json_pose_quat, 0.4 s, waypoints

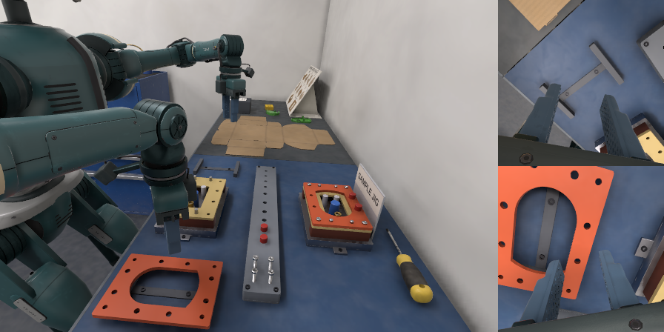R 371 -199 882, 0 0 -100, -46 89 0, 37. L 407 284 976, 0 0 -100, 60 -80 0, 42. Base. Camera 519 -551 1202, -5 90 -43, 100 7 4
{"right": {"position": [0.371, -0.199, 0.882], "rotation": [0.001, 0.235, -0.972, 0.000], "gripper": 0.037}, "left": {"position": [0.407, 0.284, 0.976], "rotation": [0.001, -0.949, -0.315, 0.001], "gripper": 0.042}, "base": [0.000, 0.000, 0.000]}

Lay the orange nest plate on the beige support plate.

{"right": {"position": [0.369, -0.196, 0.844], "rotation": [0.002, -0.002, -1.000, 0.000]}}
